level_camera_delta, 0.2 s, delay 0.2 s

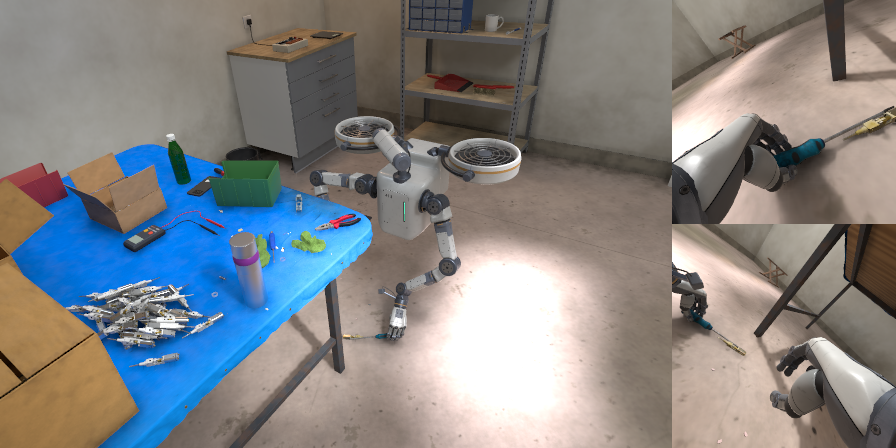R -123 1444 1697, -3 94 -34, -11 -34 -93, 30, tips 15 24 124, 23 69 125, 6 69 125, -10 40 66, -21 39 59. L 128 1625 1436, -28 95 -11, 11 14 98, 21, tips 15 -27 124, 21 -63 125, 4 -63 125, -12 -61 122, -27 -60 109. Camera 1658, -4 56 82, 100 8 0

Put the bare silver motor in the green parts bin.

R500500500500500500499t500500500i499500500r500500500l500500500 L499500539500500500485t502476492i498516494m500504499r500504499l500500500
